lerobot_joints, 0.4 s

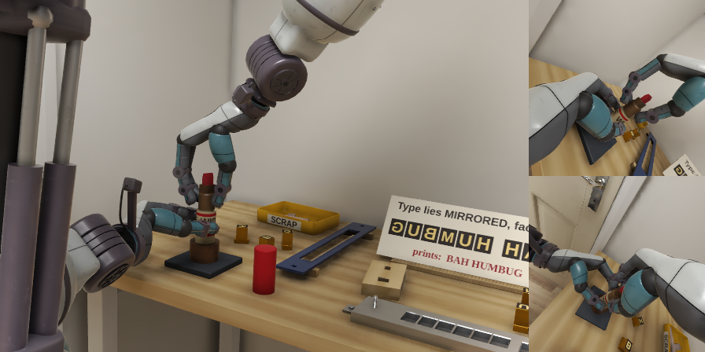R joints 115 2 -143 102 44 1 58, 516 179 130, 1 0 -100, 6 100 0, 26, tips 22 31 154, 34 78 155, 9 77 154. L joints -20 0 -1 116 -41 -10 125, 511 181 77, 83 -53 -17, -53 -85 1, 27, tips 21 -33 153, 30 -80 155, 6 -81 155. Torso joints 568. Base. Camera -330 -309 366, 90 40 -20, 41 -91 5
{"right_j1.pos": 114.8, "right_j2.pos": 1.7, "right_j3.pos": -143.0, "right_j4.pos": 102.2, "right_j5.pos": 43.7, "right_j6.pos": 1.1, "right_j7.pos": 58.1, "right_grip.pos": 22, "right_thumb_x.pos": 21.8, "right_thumb_y.pos": 31.2, "right_thumb_z.pos": 153.6, "right_index_x.pos": 33.9, "right_index_y.pos": 77.7, "right_index_z.pos": 155.0, "right_middle_x.pos": 9.1, "right_middle_y.pos": 77.5, "right_middle_z.pos": 154.4, "left_j1.pos": -19.9, "left_j2.pos": -0.3, "left_j3.pos": -1.2, "left_j4.pos": 116.0, "left_j5.pos": -41.0, "left_j6.pos": -9.6, "left_j7.pos": 125.1, "left_grip.pos": 23, "left_thumb_x.pos": 21.3, "left_thumb_y.pos": -33.3, "left_thumb_z.pos": 153.0, "left_index_x.pos": 30.0, "left_index_y.pos": -80.2, "left_index_z.pos": 155.5, "left_middle_x.pos": 5.8, "left_middle_y.pos": -80.9, "left_middle_z.pos": 154.5, "t1.pos": 568.4, "forward.pos": 0.0, "left.pos": 0.0, "turn_left.pos": 0.0}

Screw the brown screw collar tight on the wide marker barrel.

{"right_j1.pos": 116.6, "right_j2.pos": -1.5, "right_j3.pos": -146.3, "right_j4.pos": 99.4, "right_j5.pos": 35.4, "right_j6.pos": 9.8, "right_j7.pos": 63.5, "right_grip.pos": 5, "right_thumb_x.pos": 23.4, "right_thumb_y.pos": 56.0, "right_thumb_z.pos": 146.7, "right_index_x.pos": 32.2, "right_index_y.pos": 66.7, "right_index_z.pos": 151.0, "right_middle_x.pos": 8.1, "right_middle_y.pos": 69.7, "right_middle_z.pos": 150.2, "left_j1.pos": -20.0, "left_j2.pos": -0.2, "left_j3.pos": -1.2, "left_j4.pos": 116.1, "left_j5.pos": -40.9, "left_j6.pos": -9.5, "left_j7.pos": 125.1, "left_grip.pos": 10, "left_thumb_x.pos": 22.8, "left_thumb_y.pos": -57.1, "left_thumb_z.pos": 146.1, "left_index_x.pos": 29.5, "left_index_y.pos": -60.6, "left_index_z.pos": 148.9, "left_middle_x.pos": 6.2, "left_middle_y.pos": -70.7, "left_middle_z.pos": 150.5, "t1.pos": 568.2, "forward.pos": -0.1, "left.pos": 0.1, "turn_left.pos": 0.0}
